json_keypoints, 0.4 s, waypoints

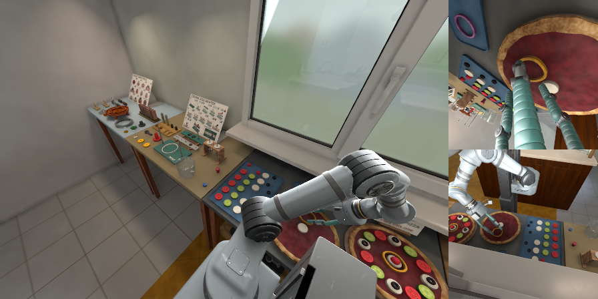R -47 -453 74, 56 -7 -83, -83 4 -56, 66. Base. Camera -5 104 761, 51 -59 -63, -76 -65 0
{"arm": {"points": [-113.8, -444.9, 173.6, -11.3, -455.4, 98.6, -82.1, -451.5, 50.3]}, "base": [0.0, 0.0, 0.000]}

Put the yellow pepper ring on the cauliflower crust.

{"arm": {"points": [-66.2, -452.7, 184.5, 4.0, -452.1, 73.7, -100.4, -454.6, 57.9]}}
